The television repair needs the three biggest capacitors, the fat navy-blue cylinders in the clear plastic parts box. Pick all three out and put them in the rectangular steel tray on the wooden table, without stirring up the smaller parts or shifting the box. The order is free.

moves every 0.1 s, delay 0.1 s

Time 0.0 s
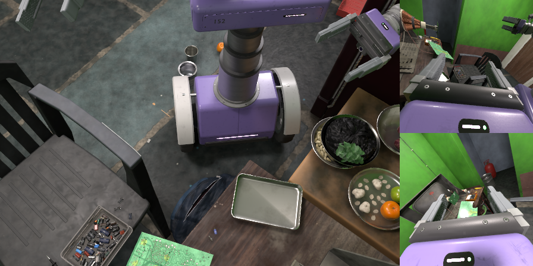C563 R433628366487507401409539515094e471571468 L568657371412507453452488587094e622587434

hold
R500501500 L500501500
R500505500e500505500 L500505500e500505500
R500510500e500510500 L500510500e500510500
R500514500e501515501 L500514500e500515501
R500518500e500519501 L500518500e500518501
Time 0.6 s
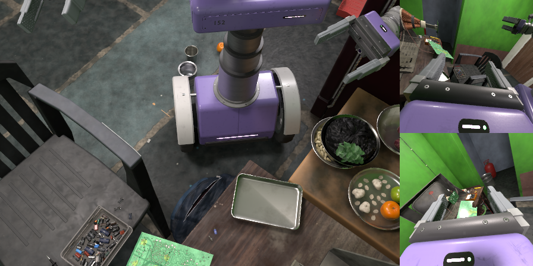C563 R433630366487507401409539515094e471573468 L568659371412507452452488587094e622589434

R500522500e499521499 L500522500e500522499
R500526500e498521496 L500526500e501524496
R500525500e498521496 L500525499e501523496
R500522500e499521499 L501522500e500521499
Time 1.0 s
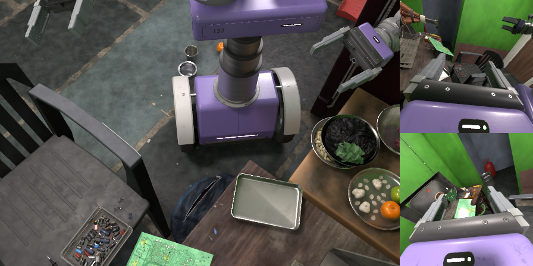C563 R433639366487507401409539515094e470581467 L568669371412507453452488587094e622599433

R500520500e500521501 L500520500e500520501
R500520500e500521501 L500520500e500521501
R500521500e500521500 L500521500e500521500
R500522500e500521499 L500522500e500521499
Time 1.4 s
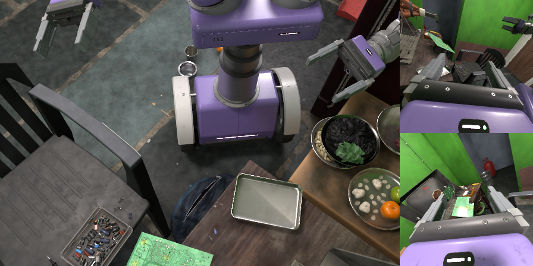C563 R433649366487507401409539515094e470591467 L568678371412507452452488587094e622608433

R500521500e500521500 L500520500e500521500
R500521500e500521500 L500520500e500521500
R500519500e501520501 L500520500e500520501
R500521500e500520500 L500521500e500521500
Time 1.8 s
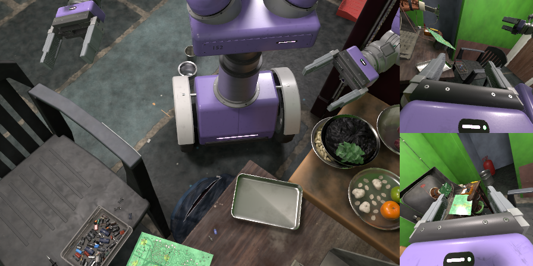C563 R433658366487507401409539515094e470600467 L568688371412507452452488587094e622617433

R500520500e500520500 L500520500e500520500
R500519500e501520501 L500519500e500519501
R500519500e501520501 L500520500e500520501
R500520500e500521500 L500521500e500521500
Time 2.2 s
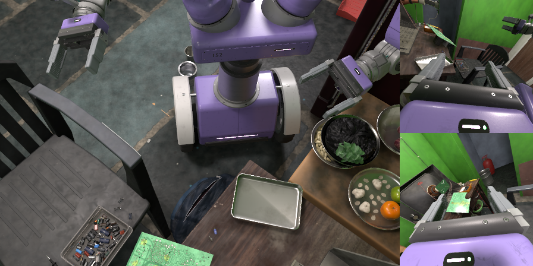C563 R433667366487507401409539515094e470608467 L568696370412507452452488587094e622626433

R500520500e500521500 L500520500e500520500
R500521500e499520500 L500520500e500520500
R500520500e500520500 L500520500e500520500
R500521500e500520500 L500521500e500520500
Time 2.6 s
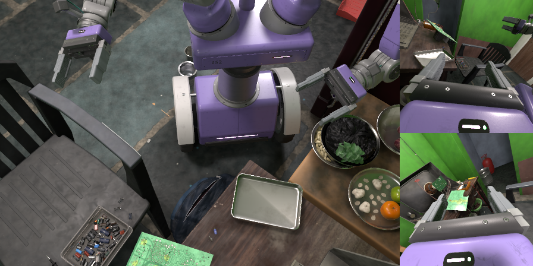C563 R433676366487507401409539515094e470617467 L568705371412507452452488587094e622635433

R500520500e500520500 L500520500e499520500
R500520500e500520500 L500520500e500520500
R500518500e501520501 L500518500e500519501
R500515500e502520503 L500516500e499517504
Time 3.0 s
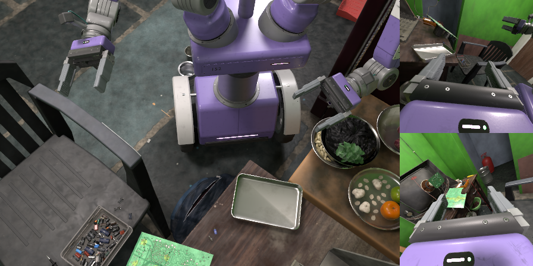C563 R433685366487507401409539515094e470626467 L568714371412507453452488587094e622644433

R500511500e503516505 L500511500e498513505
R500506500e502509503 L500506500e499507503
hold
hold
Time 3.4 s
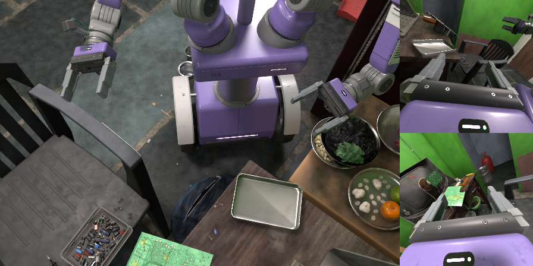C563 R433689366487507401409539515094e471633468 L568719371412507452452488587094e622649435

hold
hold
hold
R499510493503500500500
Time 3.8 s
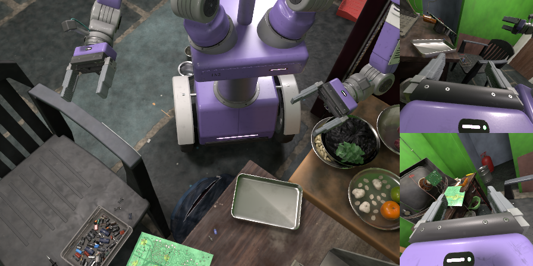C563 R433689366487507401409539515094e471633468 L568719371412507452452488587094e622649434

R497521485507501501500
R495532475511502502500
R494540470514502502500
R494545468516502501500
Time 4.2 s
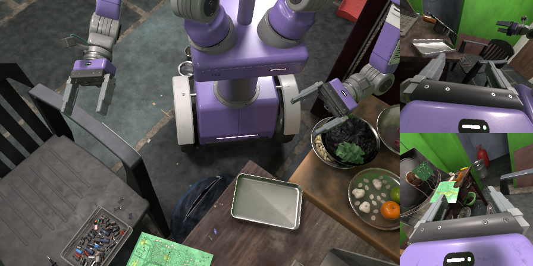C563 R431700358485519403409535521094e468634461 L568719371412507452452488587094e622649434

R494547468516503501500
R494548469515503502500
R494549471514502502500
R494549472514502502500
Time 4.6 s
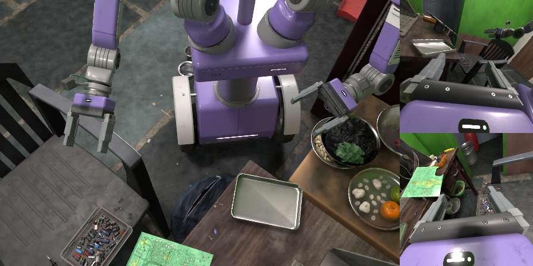C563 R429720345481540410409527531094e461639445 L568719371412507452452488587094e622649434

R494549473514503502500
R494550475514503501500
R494551476513502501500e504527454
R493551477513502502500e512529451
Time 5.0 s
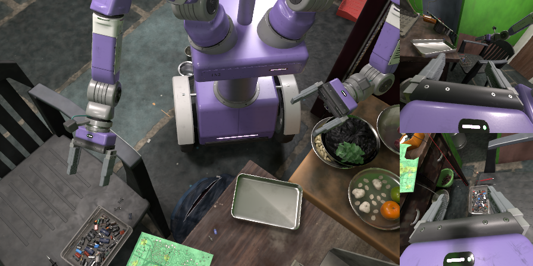C563 R427742333478557421409518538094e458649426 L568719371412507452452488587094e622649434

R494551477513502502500e517532451 L500500500
R494551479512502502500e517536454
R494550480512502502500e515540460
R494548481511502501500e511541467
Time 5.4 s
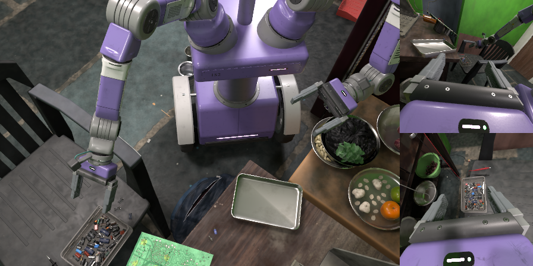C563 R424764323474570433410507542094e463663406 L568719371412507452452488587094e622649434

R495543484510502501500
R495530490507502501500
R497516495
R498506497501501501500
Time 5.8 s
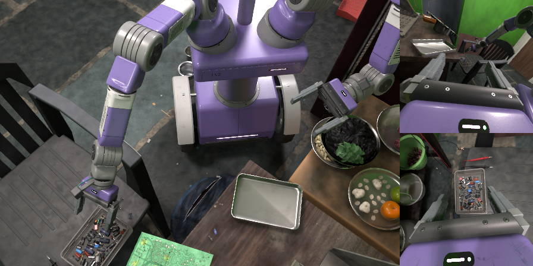C563 R423780317472577443411501545094e465679395 L568719371412507452452488587094e622649434

R499503499
hold
hold
hold
R500504500500497500460
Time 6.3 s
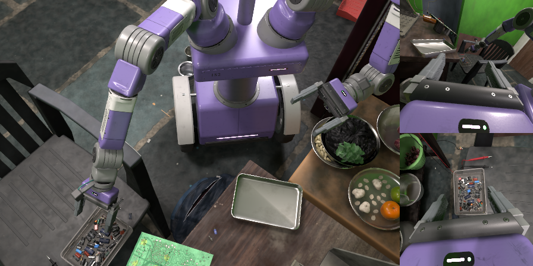C563 R422781317471578444411500546094e465681394 L568719371412507452452488587094e622649434

R501510501501494500460
R501517501501490500460
R502523502501487500460
R502527503501485499465
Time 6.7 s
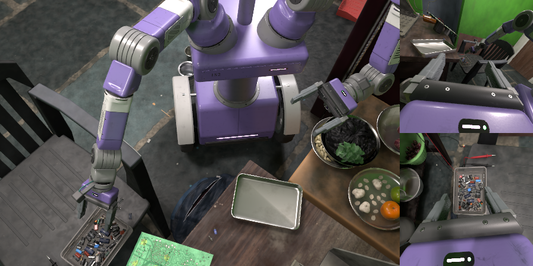C563 R423785317476578442407499538073e460684396 L568719371412507452452488587094e622649434

R502528502500485499500
R501530502500486500500
R502531502500489500500
R499523502500494499500
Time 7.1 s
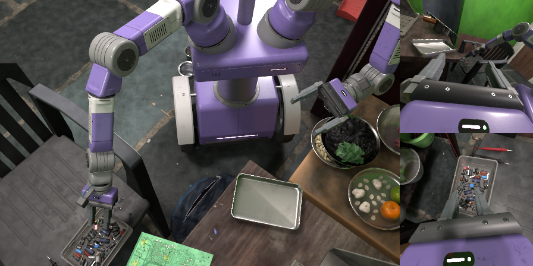C563 R424798318489579440401500517038e444697403 L568719371412507453452488587094e622649434

R499513501
R500506500
hold
hold
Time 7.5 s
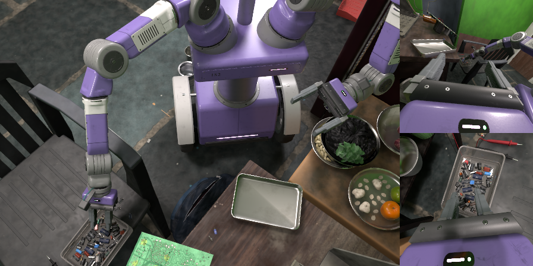C563 R424805319493579439401500512038e438706408 L568719371412507452452488587094e622649434

R500500500
hold
hold
R500505492500499501500
R499511483
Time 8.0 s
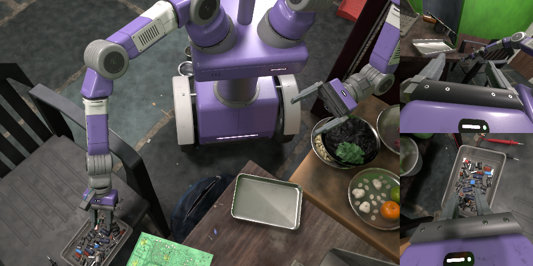C563 R424805319493579439401500512038e438707407 L568719371412507452452488587094e622649434

R497519479499499500500
R496522480499499500500
R496518488500499500500
R499511495
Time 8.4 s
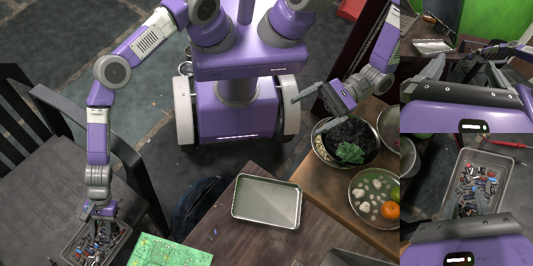C563 R423812311494579439400500510038e440724408 L568719371412507452452488587094e622649434

R499506499
R500504499
hold
hold
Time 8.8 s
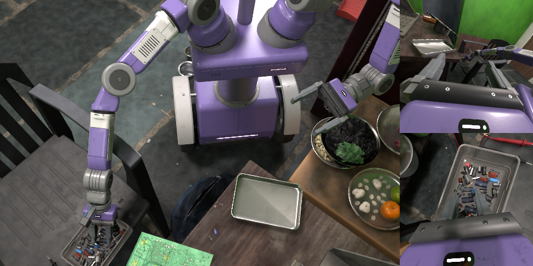C563 R423815309494579439400500509038e442730407 L568719371412507452452488587094e622649434

hold
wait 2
R500502499
R500505499500501500500
R500507500
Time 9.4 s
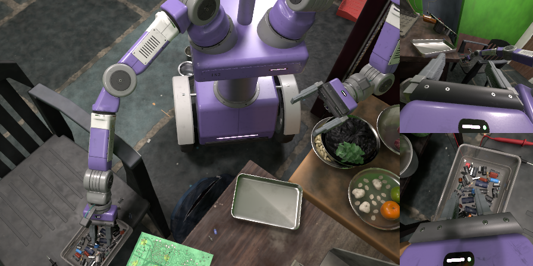C563 R423816309494579439400500509038e442731407 L568719371412507452452488587094e622649434

R500507500
R500506500
R500505500
hold
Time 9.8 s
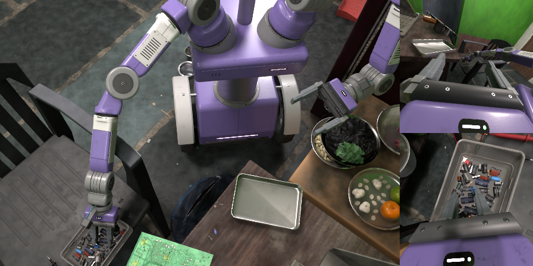C563 R423819309494579439401500510038e444734407 L568719371412507452452488587094e622649434

R500501500
hold
hold
R500500500500500500493
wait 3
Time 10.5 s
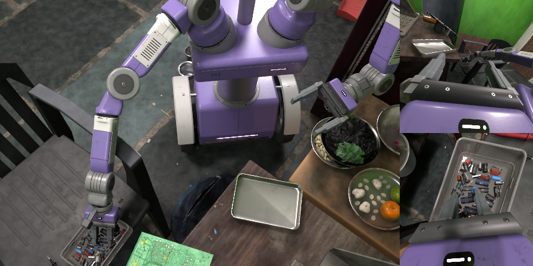C563 R423819309494579439401500510038e444735407 L568719371412507452452488587094e622649434

hold
R500500500500500500493
hold
R500500500500500500493
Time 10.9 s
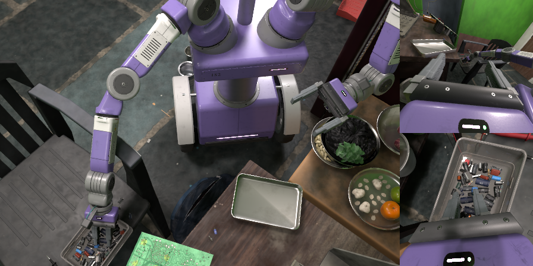C563 R423819309494579439401500510031e444735407 L568719371412507452452488587094e622649434

R500496500
R500489500
R500478500
R500467500
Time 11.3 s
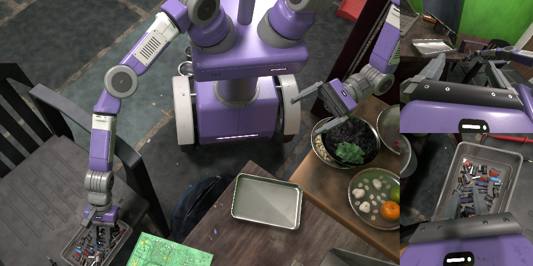C563 R423816309494579439401500510031e443732407 L568719371412507452452488587094e622649434

R500466500
R500475501
R501487501
R500495500
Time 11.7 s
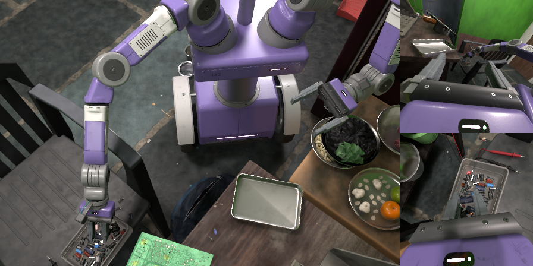C563 R423804309494579439401500510031e439719408 L568719371412507452452488587094e622649434

hold
hold
R500500500
R503494501
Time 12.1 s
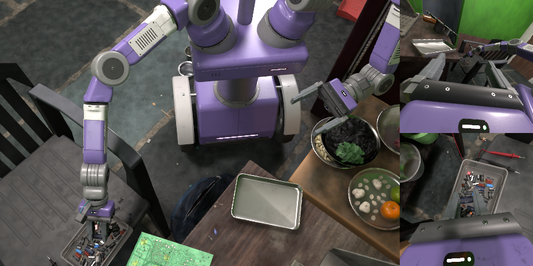C563 R423803309494579439401500510031e438718408 L568719371412507452452488587094e622649434

R508485503501499500500
R514473506501497500500
R520462509501496500500
R524455510502496500500
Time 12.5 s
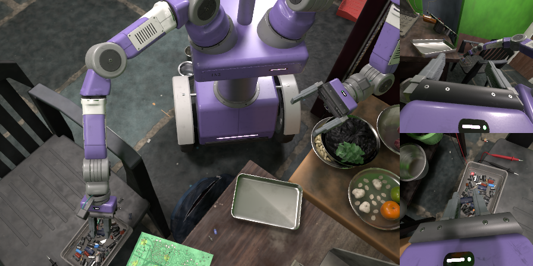C563 R427795311495579439400500508031e437710409 L568719371412507452452488587094e622649434

R527453511502496500500
R528454511502496499500
R529455510502496499500
R529456510501496499500
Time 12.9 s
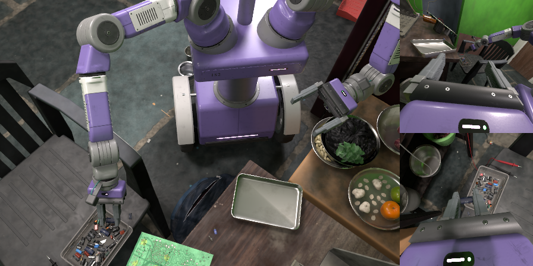C563 R438775316499580441400500502031e438688412 L568719371412507453452488587094e622649434

R531456510501496500500
R532456510501496500500
R533456509501496500500
R534458509501495499500
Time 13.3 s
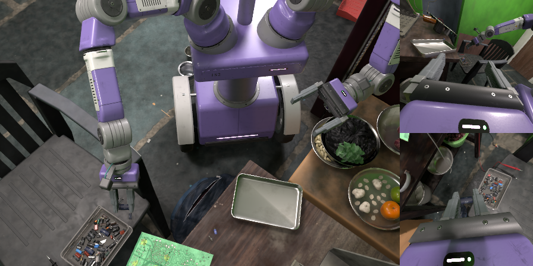C563 R451756320502581441400500497031e442671418 L568719371412507453452488587094e622649434

R536459508500496499500
R537460508500496500500
R539461507500496500500
R539463508500496500500
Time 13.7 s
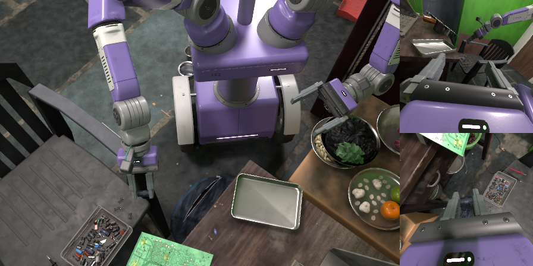C563 R466738324505581442400500490031e447659424 L568719371412507453452488587094e622649434

R541465507499497499500
R543467507499497499500
R545471506499496500500
R548475506499496500500
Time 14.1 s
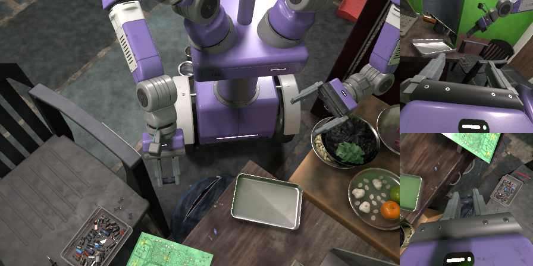C563 R485723327509580441401500485031e454650428 L568719371412507452452488587094e622649434

R550478505499496500500
R551481505499495500500
R552485504498495499500
R553490503498495499500
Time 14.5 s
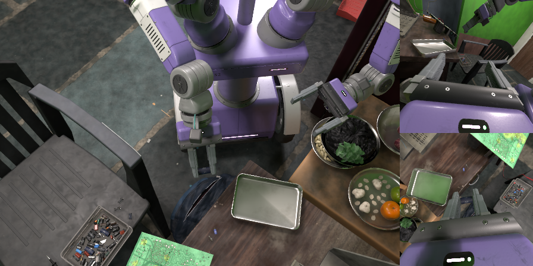C563 R506714330513579440402500479031e461646427 L568719371412507452452488587094e622649434

R554494503498495499500
R553497502498496499500
R550500502498496500500
R541502502499496500500
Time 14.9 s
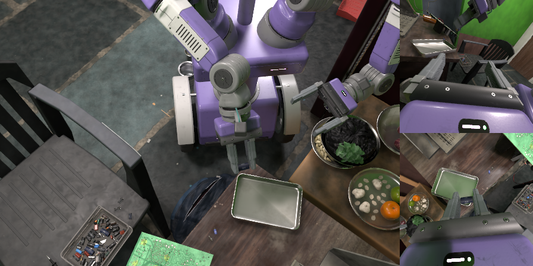C563 R529712331518577439404500473031e468646421 L568719371412507452452488587094e622649434

R526502501
R512501500499499499500
R505501500
hold
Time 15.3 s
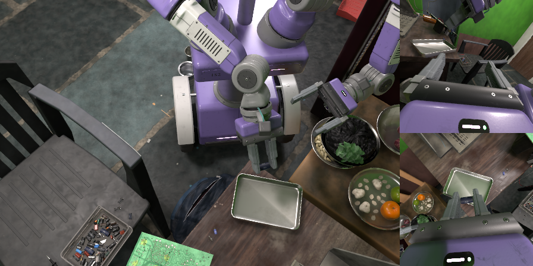C563 R539712332520576439405500470031e473648416 L568719371412507452452488587094e622649434

hold
hold
R505504492
R511509483
R517514474501499501500
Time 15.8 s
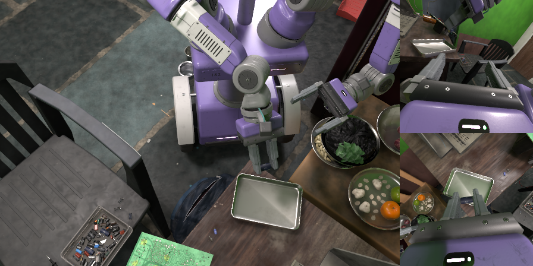C563 R540713331520576438405500469031e474649414 L568719371412507452452488587094e622649434

R519517468
R520521467
R519523469
R514526478
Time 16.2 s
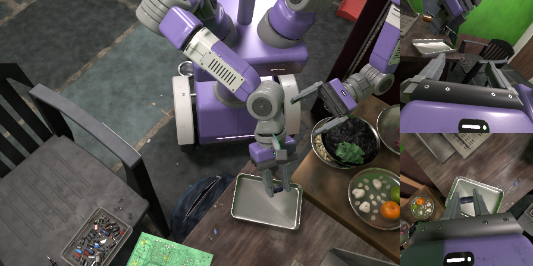C563 R548720318520577440405500469031e482659402 L568719371412507452452488587094e622649434

R508529488
R503526495
R501519499
R500512500
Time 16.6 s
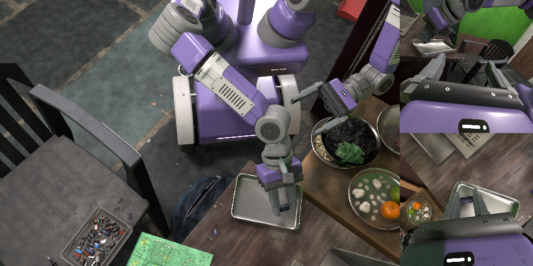C563 R552732312520577439405500469031e487666395 L568719371412507452452488587094e622649434

R499507500500500500513
hold
R500501500
hold
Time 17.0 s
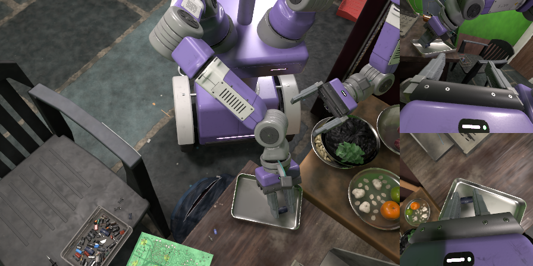C563 R552736312520577439405500469031e487667395 L568719371412507452452488587094e622649434

hold
hold
hold
hold
R500489500
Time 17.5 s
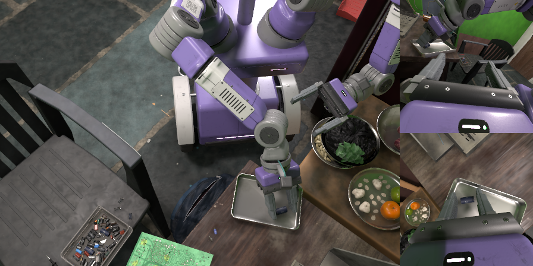C563 R552736312520577439405500469044e487668394 L568719371412507452452488587094e622649434

R499476501
R494462502500501500500
R486456503501502500500
R470465506501504500500
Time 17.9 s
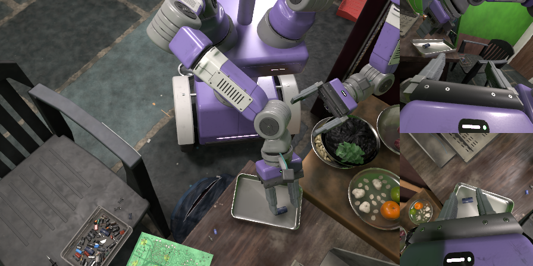C563 R551724312519577439405500470044e486664397 L568719371412507452452488587094e622649434

R456479509502506501493
R448491511502507501500
R447498511502508500500e472489521
R446503510502508500500
